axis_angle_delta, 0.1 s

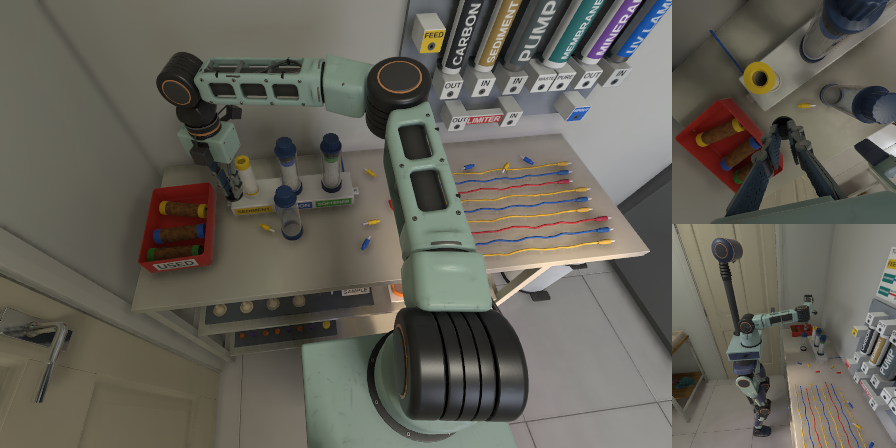R 501 314 159, 0 0 -100, -37 -93 0, 14. Base. Head -8 57. Camera -11 126 743, 54 -7 -84, -13 -99 0

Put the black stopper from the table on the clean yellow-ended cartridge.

position: 1.9 -0.9 4.4; rotation: 0.00 0.00 1.00 8.0; gripper: 0.0
base: 0.0 0.0 0.0
